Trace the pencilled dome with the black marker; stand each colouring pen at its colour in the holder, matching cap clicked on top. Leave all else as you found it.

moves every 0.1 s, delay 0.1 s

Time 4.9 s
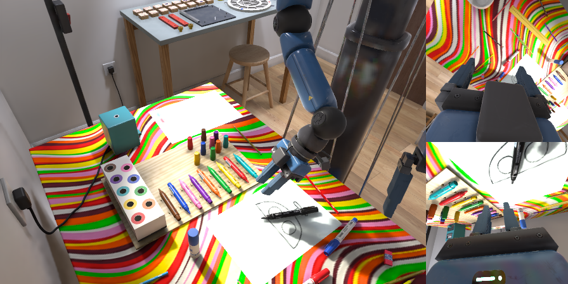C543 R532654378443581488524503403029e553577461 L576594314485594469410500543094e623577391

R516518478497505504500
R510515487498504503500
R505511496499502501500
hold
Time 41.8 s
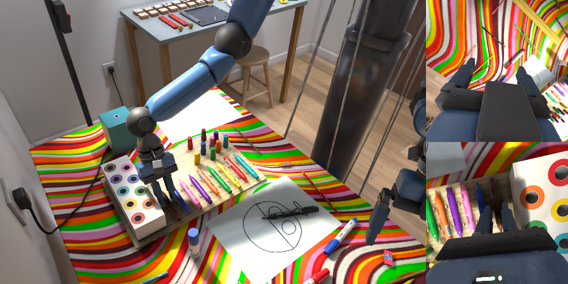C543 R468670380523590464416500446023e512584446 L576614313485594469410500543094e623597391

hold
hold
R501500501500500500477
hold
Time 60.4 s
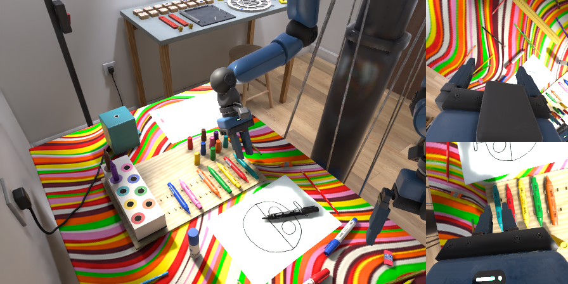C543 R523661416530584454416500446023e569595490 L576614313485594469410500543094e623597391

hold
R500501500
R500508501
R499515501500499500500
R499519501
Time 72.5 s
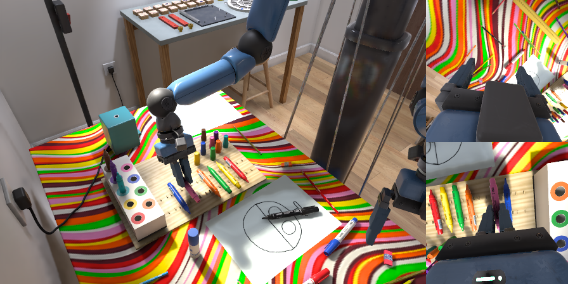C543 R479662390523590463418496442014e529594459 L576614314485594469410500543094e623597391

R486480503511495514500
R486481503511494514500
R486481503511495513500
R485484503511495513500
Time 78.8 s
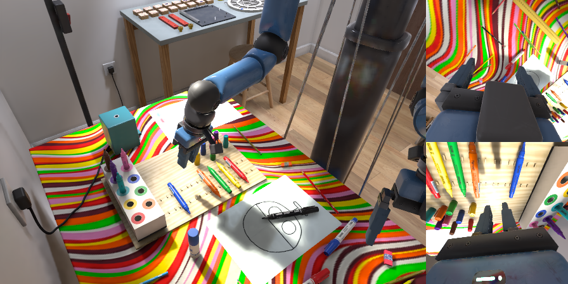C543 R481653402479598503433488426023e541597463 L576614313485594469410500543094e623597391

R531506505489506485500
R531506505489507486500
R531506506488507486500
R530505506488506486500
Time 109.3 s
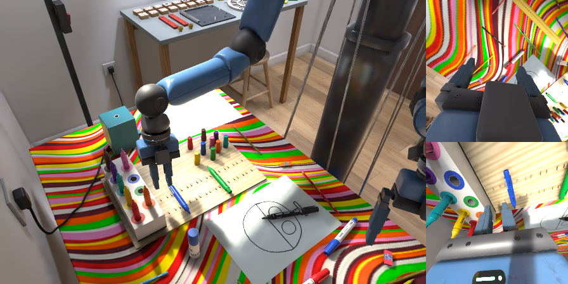C543 R465654382503597476592507540023e523590450 L576614313485594469410500543094e623597391

R510506501517495507500
R510507501516495507500
R511508501516495506500
R512509501516496506500
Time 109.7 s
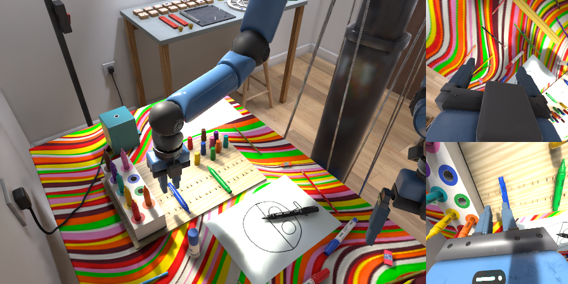C543 R470657383493600504587504549023e524588442 L576614313485594469410500543094e623597391

R511510501513496505500
R509510502509497504500
R505506502505499502500
hold
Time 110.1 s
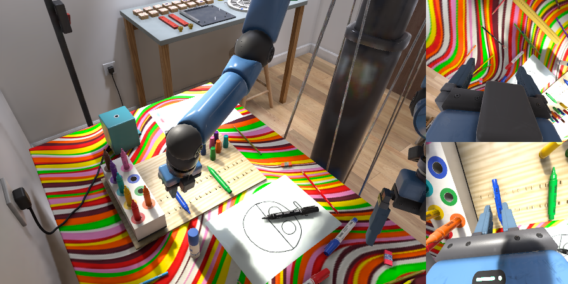C543 R475662383484596523584500554023e525585435 L576614313485594469410500543094e623597391

hold
R500500500
R500501500
R500508500
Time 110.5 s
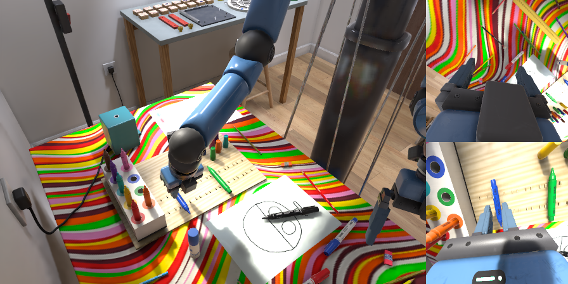C543 R475662383484596525584500554023e525584434 L576614313485594469410500543094e623597391

R500515500
R500518500
R500517500
R500511500
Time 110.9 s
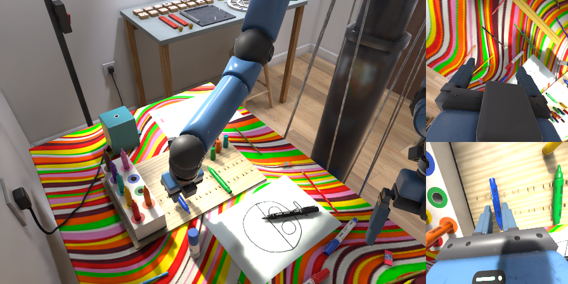C543 R475668383484596525584500554023e523583432 L576614313485594469410500543094e623597391

R500505500
hold
R501500500
R501500500500500500477
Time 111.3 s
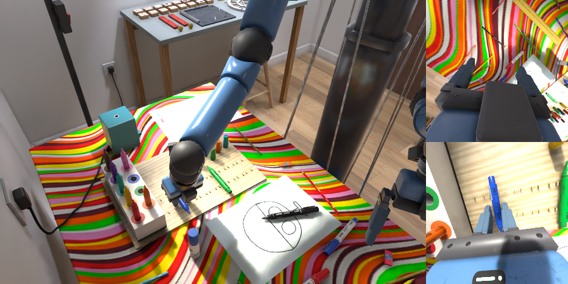C543 R475671383484596525584500554023e522581431 L576614313485594469410500543094e623597391

R500500500
hold
hold
hold
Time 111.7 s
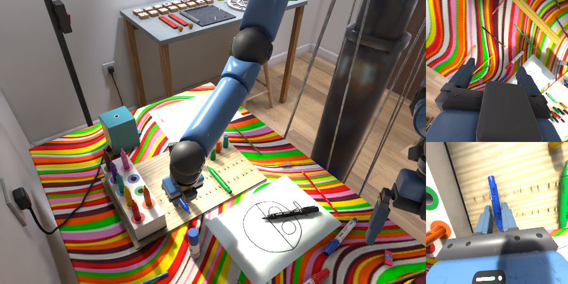C543 R475671383484596525584500554023e522581430 L576614313485594469410500543094e623597391

hold
hold
hold
R500496500499500500500
R500491500498501500500
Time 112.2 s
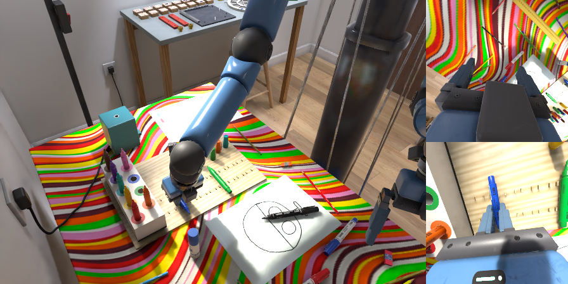C543 R475671383484596525584500554014e522581430 L576614313485594469410500543094e623597391

R499485501495502499500
R497481503492504499500
R494480505488506499500
R492481505485507499500
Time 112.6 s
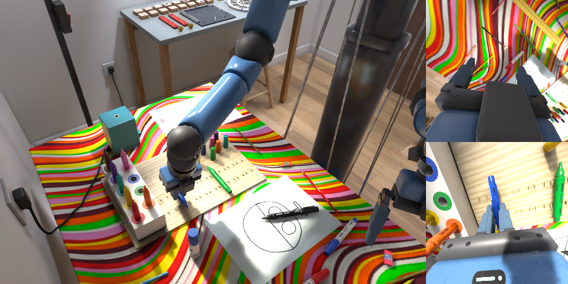C543 R474664384486598516586505550014e525586437 L576614313485594469410500543094e623597391

R491482506484508499500
R490482506484508499500
R490482505484508499500
R490483505484508499500
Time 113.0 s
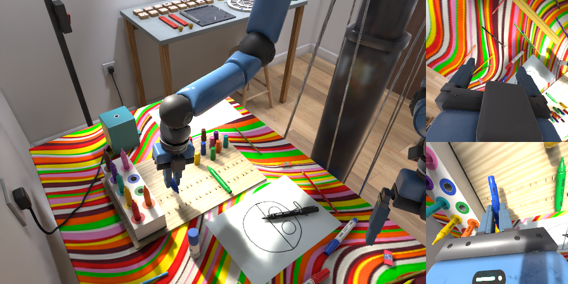C543 R471657386488599496591513539014e529592450 L576614313485594469410500543094e623597391

R490484506484509499500
R489486506484509499500
R487489506484508499500
R487491507484508499500
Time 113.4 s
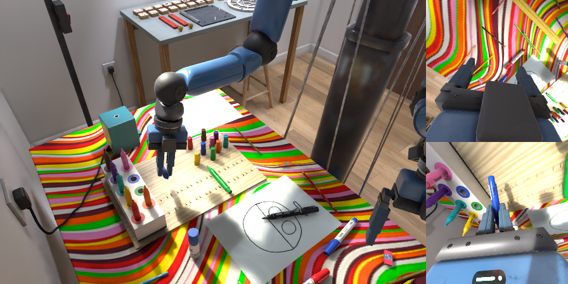C543 R465649389487595470596520521014e532595459 L576614313485594469410500543094e623597391

R486491507484508499500
R486492507484508500500
R486492507484508500500
R486491507483508499500
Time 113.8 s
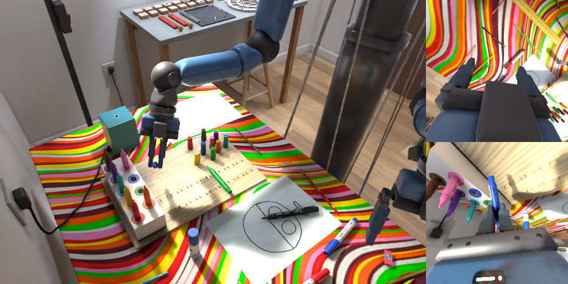C543 R459645392483585450598522503014e535596465 L576614313485594469410500543094e623597391

R486491507483508499500
R486491507484508499500
R487492507484509499500
R486491506484509499500
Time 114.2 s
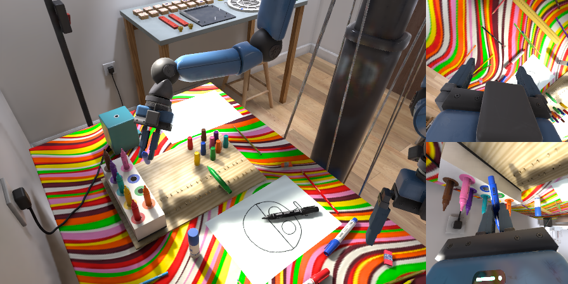C543 R454642395478572435597520488014e538597470 L576614313485594469410500543094e623597391

R486492505484508499500
R488493503484508499500
R490496497484508500500
R492499491484508500500
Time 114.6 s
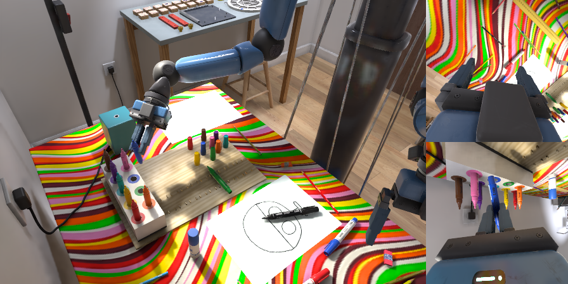C543 R448638397469555422595513472014e540598472 L576614313485594469410500543094e623597391

R493501488484508499500
R494502487485508499500
R496502489488506499500
R498501493492504500500
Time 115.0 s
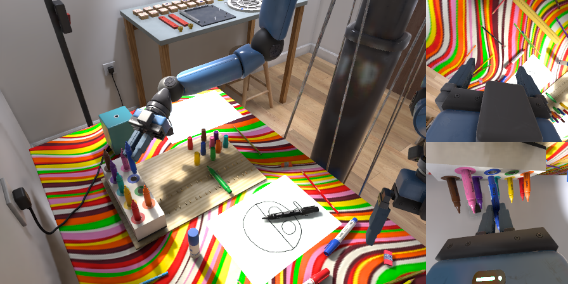C543 R444639391459534415590503457014e540598471 L576614313485594469410500543094e623597391

R499500497496502500500
hold
hold
hold
hold
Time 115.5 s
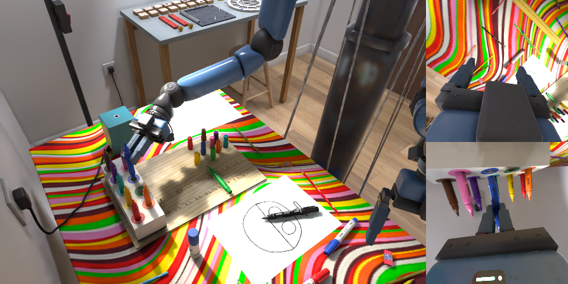C543 R444639390456529415589500454014e539598471 L576614313485594469410500543094e623597391

R499504500
R499509500
R499512500
R500514500501500499500
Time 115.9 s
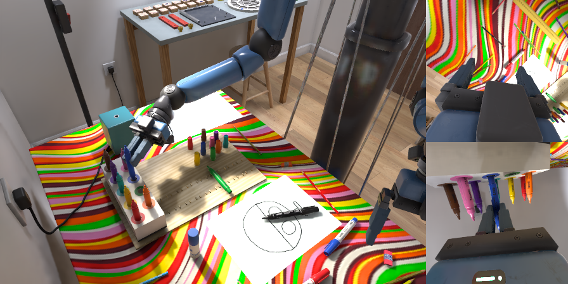C543 R444642390457529415589500455014e538597471 L576614313485594469410500543094e623597391

R500516500
R500518500
R500519500
R500517500500500501512
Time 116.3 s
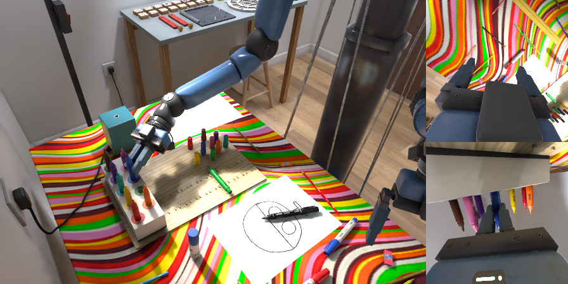C543 R443649390457530415589500455014e535597469 L576614313485594469410500543094e623597391

R501512501
R501505500
R500501500
hold
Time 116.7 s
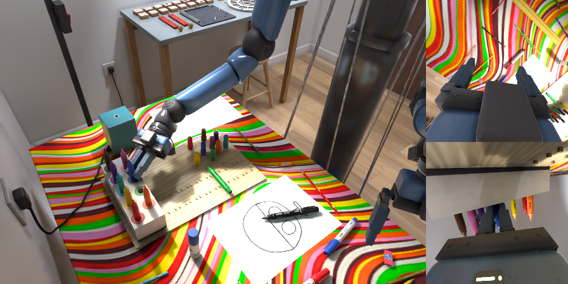C543 R444654390457530415589500455014e532596468 L576614313485594469410500543094e623597391

hold
hold
hold
hold
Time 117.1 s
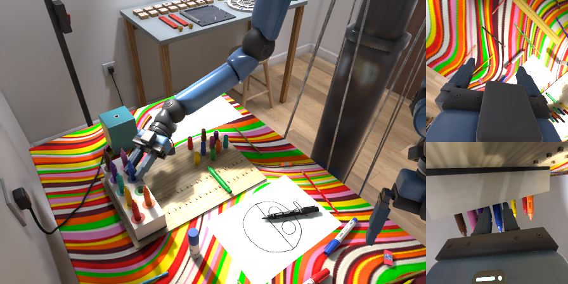C543 R443654390457530415589500455026e532596468 L576614313485594469410500543094e623597391

R503498505500501498500
R506496511500502496497
R508495515500505494500
R510494517501508491500
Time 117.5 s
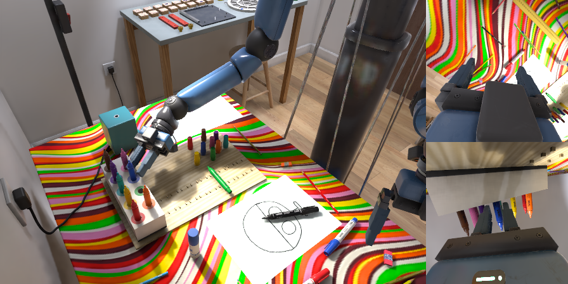C543 R445653393456532416588497452026e535597470 L576614313485594469410500543094e623597391

R511494517501510488500
R510494515500510486500
R511497510500511485500
R514500505501511485500
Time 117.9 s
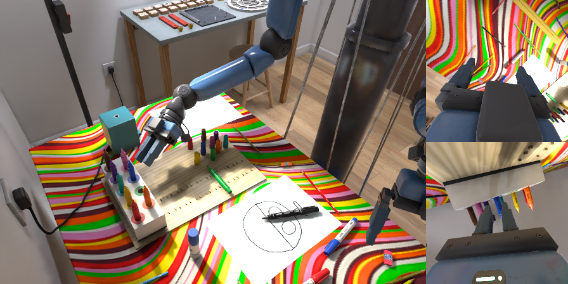C543 R450650400451541423578482440023e546598474 L576614314485594469410500543094e623597391

R516502502501511485500
R516503502500512485500
R517503501500512485500
R517503501501511485500
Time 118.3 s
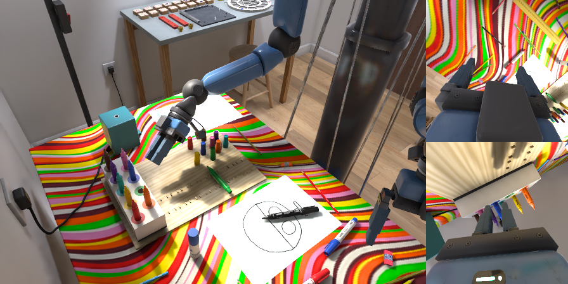C543 R457651401449554433560466428023e553598478 L576614313485594469410500543094e623597391

R516503501501511485500
R516503501501511485500
R517503501501511485500
R517503501501511485500
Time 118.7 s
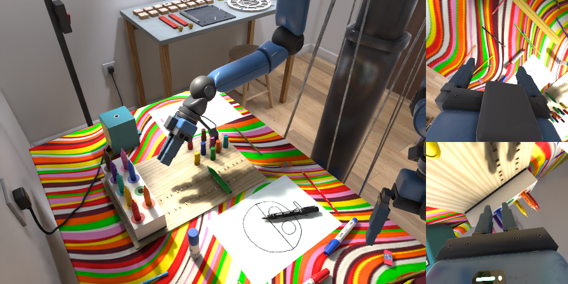C543 R464652401452566442539456419023e556598480 L576614313485594469410500543094e623597391

R517503500501511485500
R516502500500511485500
R516502501500512485500
R517502500501511485500
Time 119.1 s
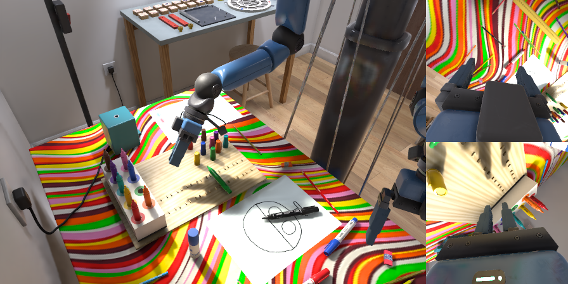C543 R471654402459576450513451414023e557598481 L576614313485594469410500543094e623597391

R516503500501511485500
R516502500501511485500
R516502500501511485500
R516502500501511485500
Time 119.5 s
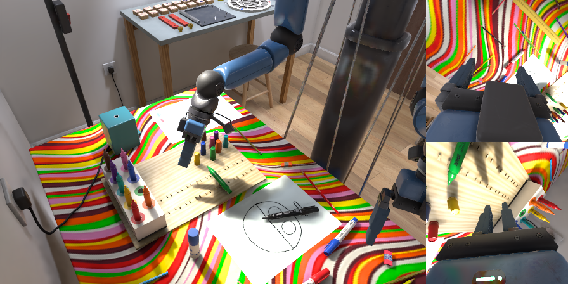C543 R479655402469585458487452413023e556598481 L576614313485594469410500543094e623597391

R516502500501511485500
R515502501501511485500
R515502501501511486500
R516502500501511486500
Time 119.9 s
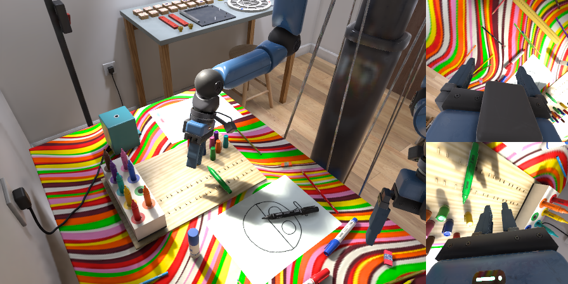C543 R486656402482591463462459417023e554598479 L576614313485594469410500543094e623597391

R516502500501511485500
R515502500501511485500
R515502500500510485500
R515503501500510485500
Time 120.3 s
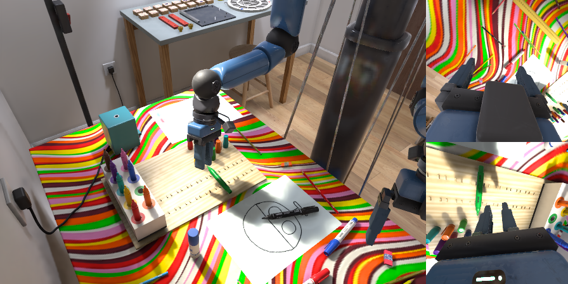C543 R492657402497594466441471425023e552598477 L576614313485594469410500543094e623597391

R514502501501511486500
R514502501501511486500
R514505501501511485500
R512508500501511486500
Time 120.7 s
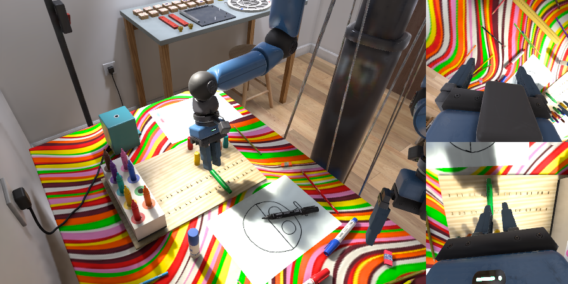C543 R499658402513593466424487436023e551598476 L576614313485594469410500543094e623597391

R508509500501508489500
R506507501501505492500
R503503501500503496500
hold
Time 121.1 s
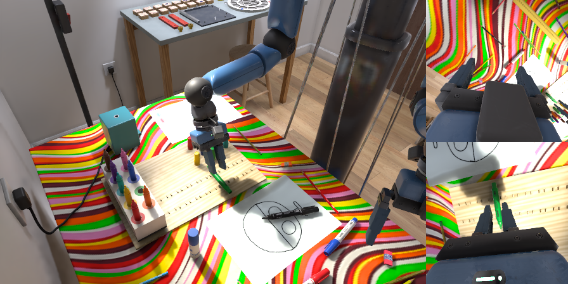C543 R502661402522591465417499445023e549598475 L576614313485594469410500543094e623597391

hold
R500500500500500500500
R500501500
R499508500
R499515501
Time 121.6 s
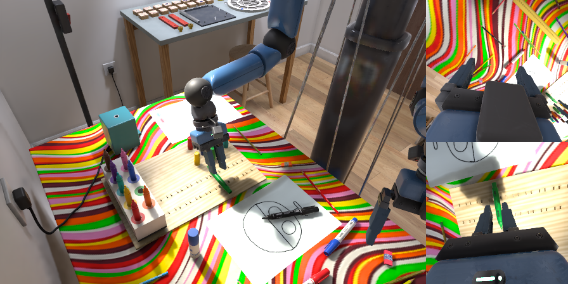C543 R502662402523591465416500446023e549598475 L576614313485594469410500543094e623597391

R500518501
R500517500
R500512500
R500505500
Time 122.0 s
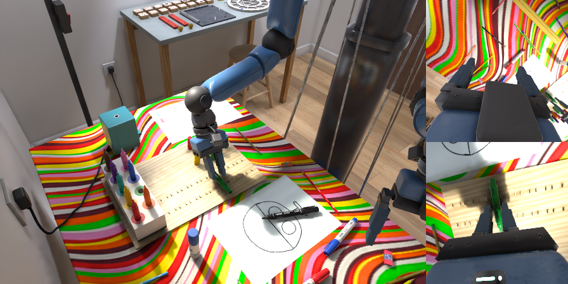C543 R502669402523591465416500446023e548598474 L576614313485594469410500543094e623597391

hold
R501500500
R501500500500500500477
hold
R500500500
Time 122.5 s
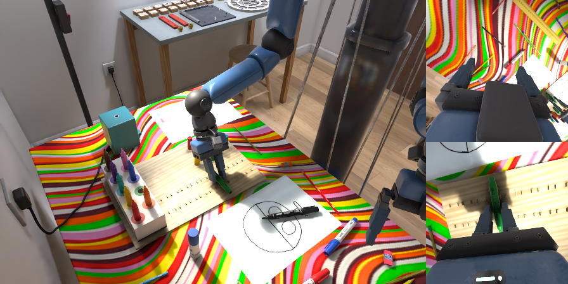C543 R502671402523591465416500446023e548598474 L576614313485594469410500543094e623597391

hold
hold
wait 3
R500496500
R500491500501499502500
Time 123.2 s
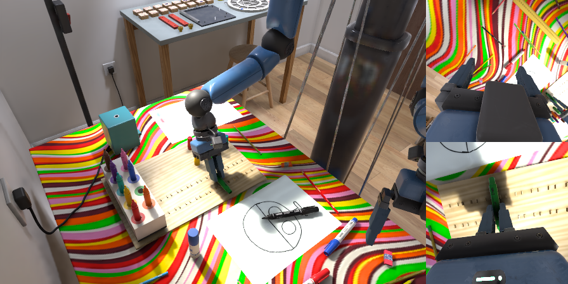C543 R502671402523591465416500446014e548598474 L576614313485594469410500543094e623597391

R498485499502498505500
R495481497504496507500
R491479495506494510500
R487480493506493513500
